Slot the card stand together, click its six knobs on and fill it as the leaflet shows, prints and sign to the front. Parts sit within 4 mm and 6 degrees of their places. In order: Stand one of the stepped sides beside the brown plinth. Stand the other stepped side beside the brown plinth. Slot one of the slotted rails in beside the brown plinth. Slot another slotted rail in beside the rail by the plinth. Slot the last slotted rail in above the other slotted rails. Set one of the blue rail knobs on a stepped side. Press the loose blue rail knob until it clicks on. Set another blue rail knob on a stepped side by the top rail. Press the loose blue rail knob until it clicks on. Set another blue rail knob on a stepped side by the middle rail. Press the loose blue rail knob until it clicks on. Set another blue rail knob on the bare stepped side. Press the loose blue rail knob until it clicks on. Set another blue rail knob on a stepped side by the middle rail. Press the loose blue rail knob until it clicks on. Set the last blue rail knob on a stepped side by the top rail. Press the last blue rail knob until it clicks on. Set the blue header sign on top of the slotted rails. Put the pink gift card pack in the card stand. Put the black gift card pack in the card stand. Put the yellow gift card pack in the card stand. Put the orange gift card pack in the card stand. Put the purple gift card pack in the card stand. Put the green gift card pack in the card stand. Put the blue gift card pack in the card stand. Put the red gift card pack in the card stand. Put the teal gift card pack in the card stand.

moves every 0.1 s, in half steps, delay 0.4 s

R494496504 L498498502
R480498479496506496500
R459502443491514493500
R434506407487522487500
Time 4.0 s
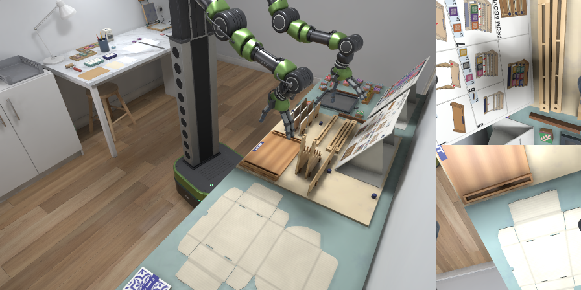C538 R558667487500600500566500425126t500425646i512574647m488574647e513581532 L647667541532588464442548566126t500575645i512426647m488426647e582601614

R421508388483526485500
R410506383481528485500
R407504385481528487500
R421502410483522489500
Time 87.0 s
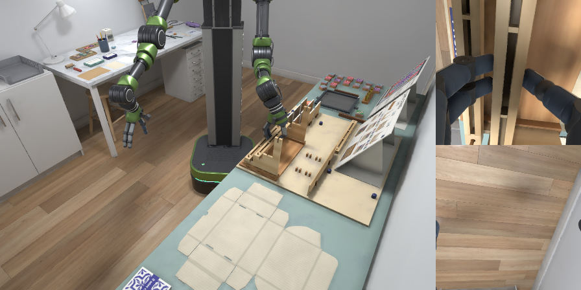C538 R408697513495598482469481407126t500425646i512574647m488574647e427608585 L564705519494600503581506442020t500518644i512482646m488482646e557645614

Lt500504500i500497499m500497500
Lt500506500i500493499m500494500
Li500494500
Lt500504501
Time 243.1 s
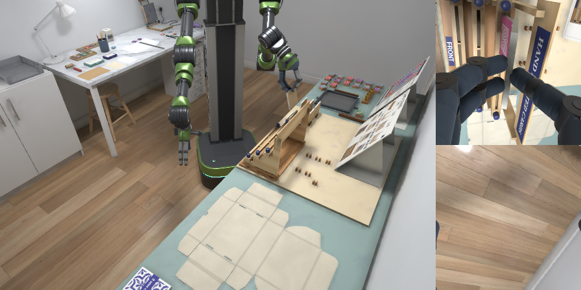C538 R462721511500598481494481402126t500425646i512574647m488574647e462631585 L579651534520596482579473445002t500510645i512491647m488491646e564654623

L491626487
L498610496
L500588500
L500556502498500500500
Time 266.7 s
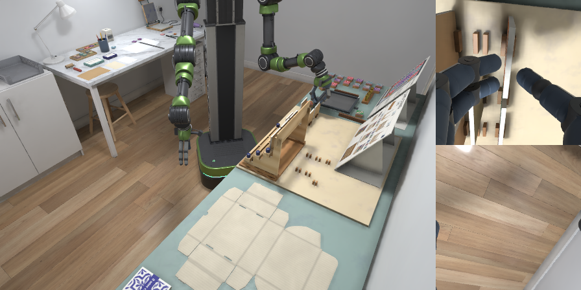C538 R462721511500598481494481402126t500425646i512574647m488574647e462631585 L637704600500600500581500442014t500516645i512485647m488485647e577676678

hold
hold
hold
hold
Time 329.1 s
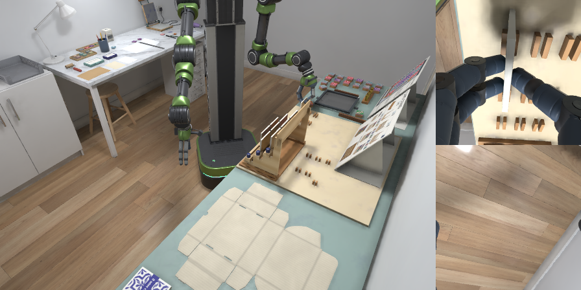C538 R462721511500598481494481402126t500425646i512574647m488574647e462630585 L621709611490598486581500442002t500509645i512490646m488491646e563675697

L423418414493500493500
L410434401491500491500
L405442395489500491500
L403446393489500491500
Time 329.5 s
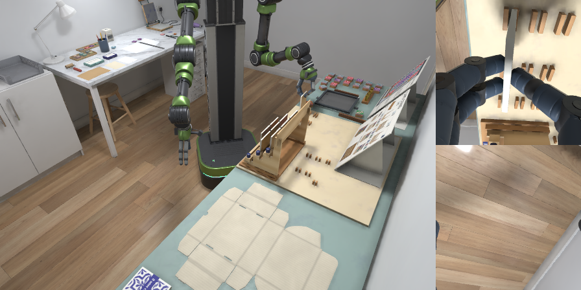C538 R462721511500598481494481402126t500425646i512574647m488574647e462630585 L617696607491598484581498442002t500509644i512490646m488491646e566676695

L403448391489500491500
L403448391489500491500
L403450391489500491500
L403448391489500491500
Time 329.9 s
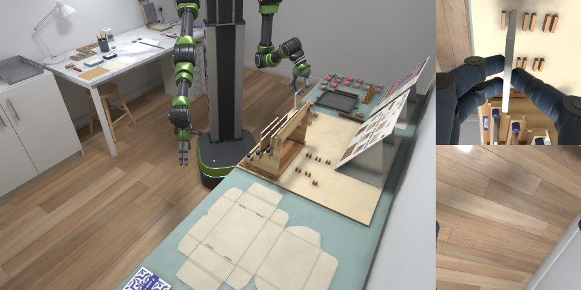C538 R462721511500598481494481402126t500425646i512574647m488574647e462630585 L604686592496598480581491442002t500509644i512490646m488491646e572677686

L403448393489500491500
L403448393489502491500
L403450393489502491500
L403450393489500491500
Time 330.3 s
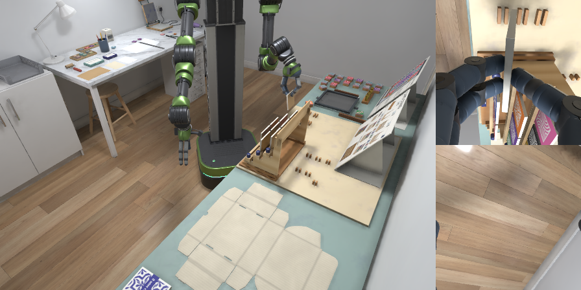C538 R462721511500598481494481402126t500425646i512574647m488574647e462631585 L589678574502597475580484443002t500509644i512490646m488491646e573676672

L403448393489500491500
L403448393489500491500
L403448391489502491500
L403448393489502491500
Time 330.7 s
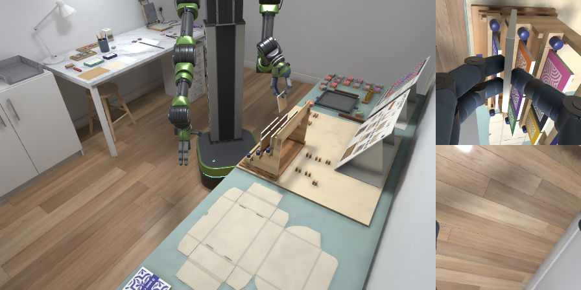C538 R462721511500598481494481402126t500425646i512574647m488574647e462631585 L574670557507595470579476443002t500509644i512490646m488491646e568672655

L405450393489502491500
L405462393489502491500
L407484395489500491500t500493498i500507497m500506498
L419530410489500491500
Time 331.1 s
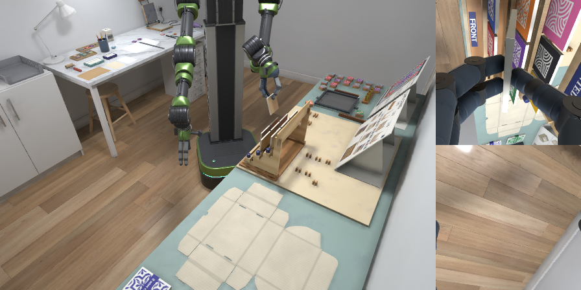C538 R462721511500598481494481402126t500425646i512574647m488574647e462631585 L559662539512593465578469445002t500509644i512490646m488491646e560665640

L434576427491500493500
L456614451494502494500
L472636470
L487640485
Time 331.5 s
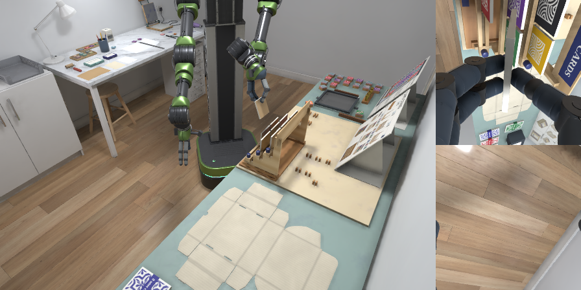C538 R462721511500598481494481402126t500425646i512574647m488574647e462631585 L544657522517590461576462446002t500509645i512490646m488490646e551654627

L493634493
L498612498
L500588502
L500556504
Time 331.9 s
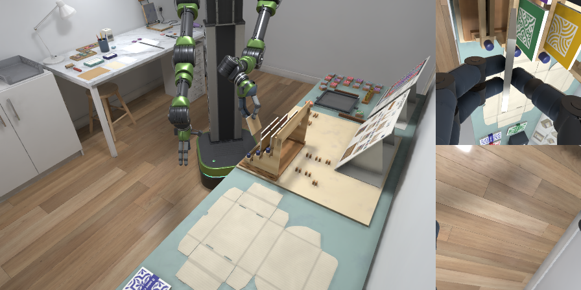C538 R462721511500598481494481402126t500425646i512574647m488574647e462631585 L536674513520589458574458447002t500509645i512490646m488490646e546650624

L502528504
hold
hold
hold
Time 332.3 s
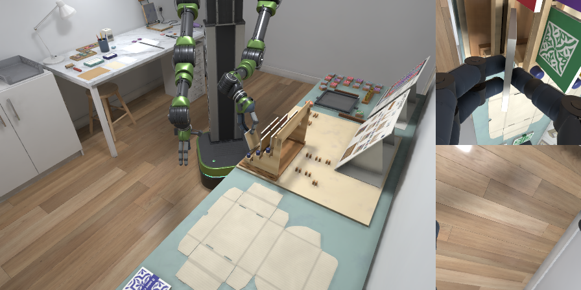C538 R462721511500598481494481402126t500425646i512574647m488574647e462631585 L536692512520588458574458447002t500509645i512490646m488490646e546651625

hold
hold
hold
L504496502
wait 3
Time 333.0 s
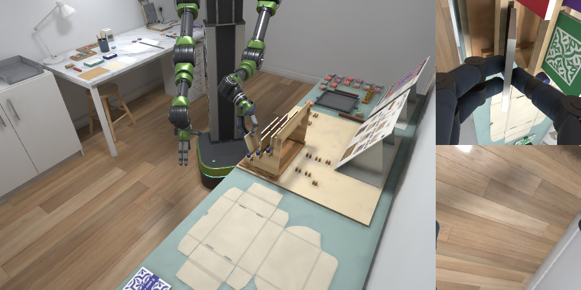C538 R462721511500598481494481402126t500425646i512574647m488574647e462631585 L536694513519588458574458447002t500509645i512490646m488490646e547652625

hold
L502498502498498498500
L504498502496498498500
L504504502496498498500
L504508504
L502510504
L500508506
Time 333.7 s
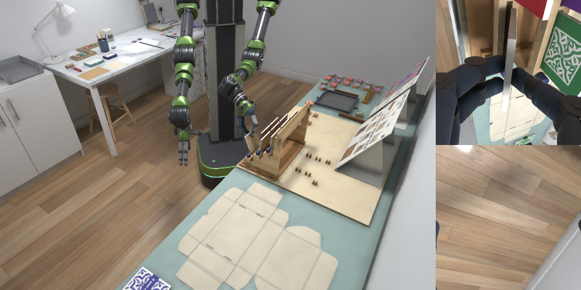C538 R462721511500598481494481402126t500425646i512574647m488574647e462631585 L536694512520588457574458447002t500509645i512490646m488490646e547651625

L498506506
L499504510
L499502510
L503502510502500504500
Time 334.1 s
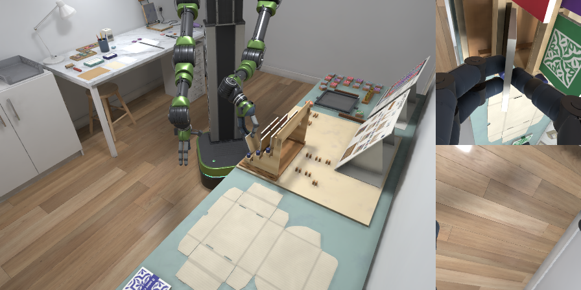C538 R462721511500598481494481402126t500425646i512574647m488574647e462631585 L536695512521588456574457449002t500509645i512490646m488490646e547652626

L510498503509500513500
L520496496516502523500
L525494488520502526500
L527494482520500524500
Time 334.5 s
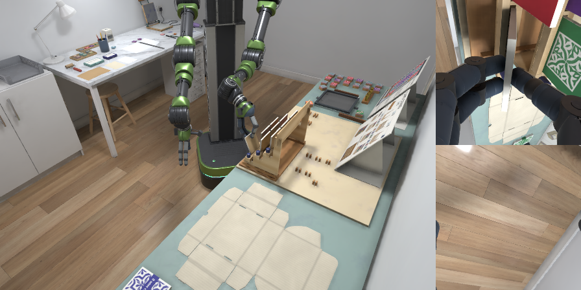C538 R462721511500598481494481402126t500425646i512574647m488574647e462631585 L536696513521587456574457449002t500509645i512490646m488490646e547652626

L526500478515498511500
L522504478508498497500
L517510481501498486500
L511510485497500482500
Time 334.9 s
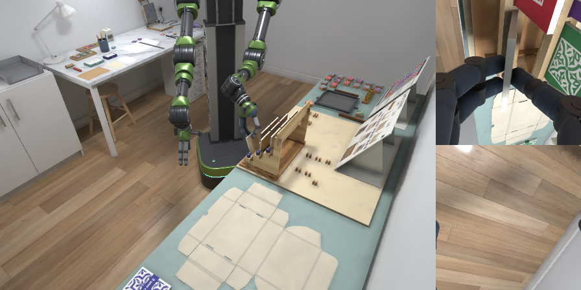C538 R462721511500598481494481402126t500425646i512574647m488574647e462631585 L538696513512592462577467446002t500509645i512490646m488490646e549652625

L505508490497500486500
hold
L504500500498500496500
Lt500491496i500506498m500504499
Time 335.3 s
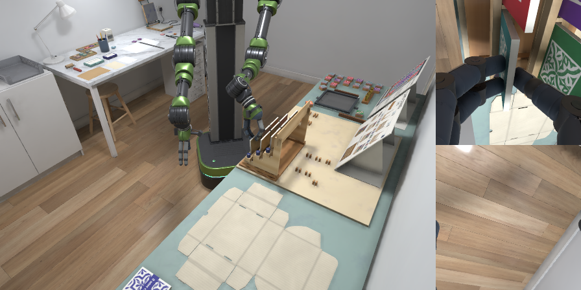C538 R462721511500598481494481402126t500425646i512574647m488574647e462631585 L541697509511594468579472445002t500510646i512490646m488491646e550647619

hold
L502498502
Lt500493497i500505499m500503499
Lt500498499i500502500m500501500
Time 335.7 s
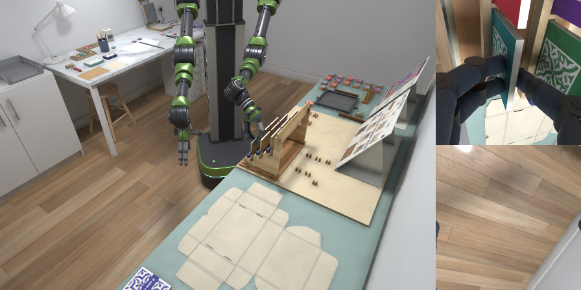C538 R462721511500598481494481402126t500425646i512574647m488574647e462631585 L542698508516593467577467445002t500510646i512491646m488491646e548645617

Lt500501500i500499500m500499500
Lt500502500i500498500m500498500
Lt500503500i500496500m500496500
Lt500503500i500496500m500495500
Lm500497500
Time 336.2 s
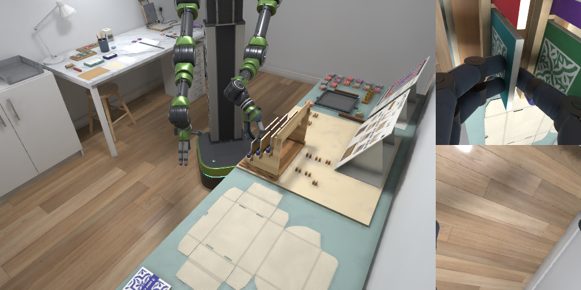C538 R462721511500598481494481402126t500425646i512574647m488574647e462631585 L542698508516593466577467445004t500511646i512490646m488491646e548645618

Lt500503499i500499500m500498500
L500494504t500501499m500499500
L499470508m500499500
L493440517i500499501
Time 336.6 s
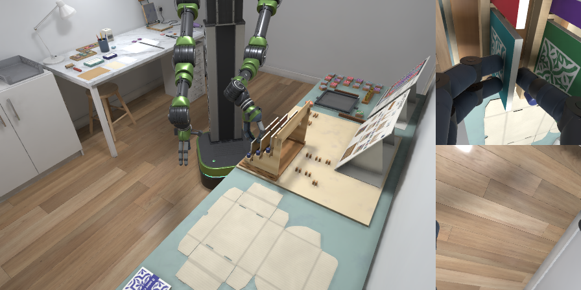C538 R462721511500598481494481402126t500425646i512574647m488574647e462631585 L542698507517593466577466445011t500515646i512487646m488487646e548645618

L481414540
L471406559
L472430556
L483458537
hold
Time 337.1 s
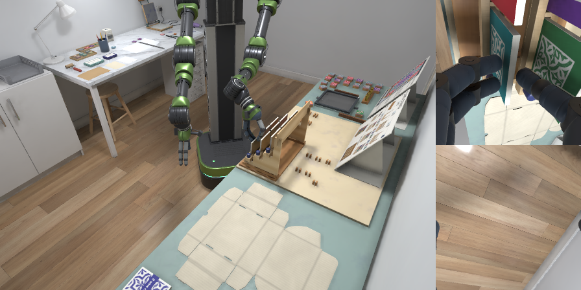C538 R462721511500598481494481402126t500425646i512574647m488574647e462631585 L541695508517593466577466445013t500516645i512486646m488486646e548646618

L498494506
hold
hold
L483468533t500504500i500496500m500495500
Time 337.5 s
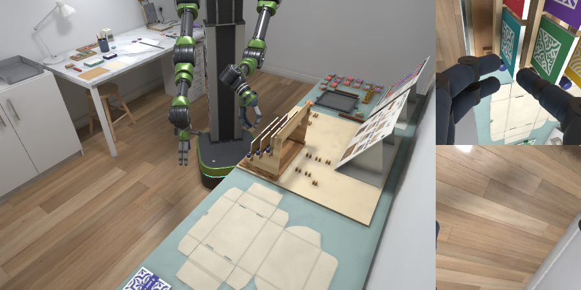C538 R462721511500598481494481402126t500425646i512574647m488574647e462631585 L537683516516593466577466445014t500516645i512485647m488486646e547650624

L467440563t500513500i500488500m500487500
L455420584t500521500i500480499m500479500
L455418586t500519500i500481500m500481500
L460430575m500487500
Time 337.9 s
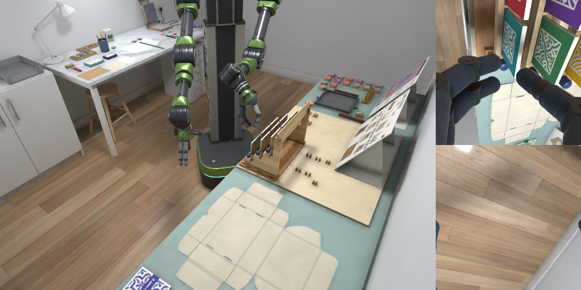C538 R462721511500598481494481402126t500425646i512574647m488574647e462631585 L537683516517593466577466445014t500516645i512485647m488486646e547650624

L469446561
L481466540
hold
hold
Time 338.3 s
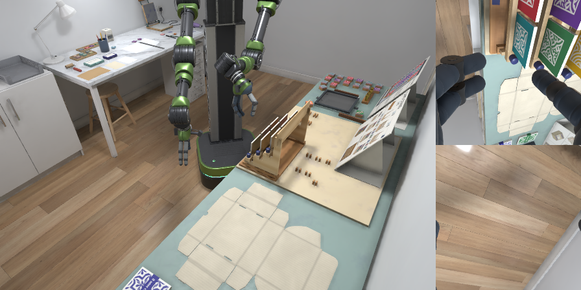C538 R462721511500598481494481402126t500425646i512574647m488574647e462631585 L531673526516593466576466445048t500534646i512469647m488468647e545654629

hold
hold
hold
hold
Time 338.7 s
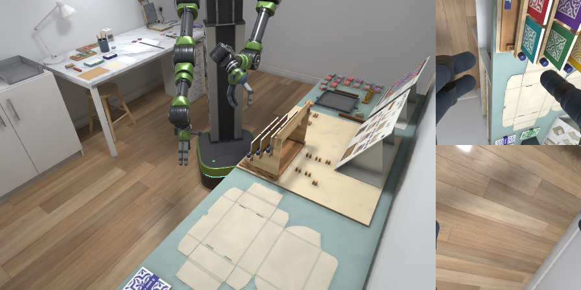C538 R462721511500598481494481402126t500425646i512574647m488574647e462631585 L527666533517593466576466445059t500539645i512463647m488462646e543655632

hold
hold
hold
hold
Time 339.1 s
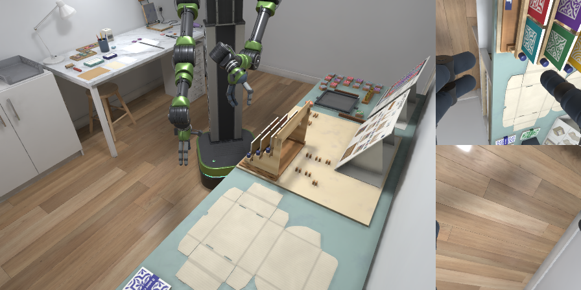C538 R462721511500598481494481402126t500425646i512574647m488574647e462631585 L527666534517593466577466445059t500539645i512463647m488462646e543655632

hold
hold
hold
hold
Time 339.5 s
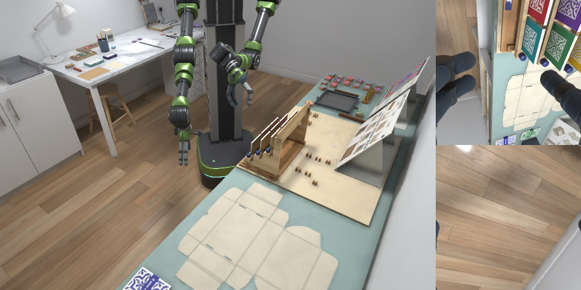C538 R462721511500598481494481402126t500425646i512574647m488574647e462631585 L527666534517593466577466445059t500539645i512463647m488462646e543655632

done
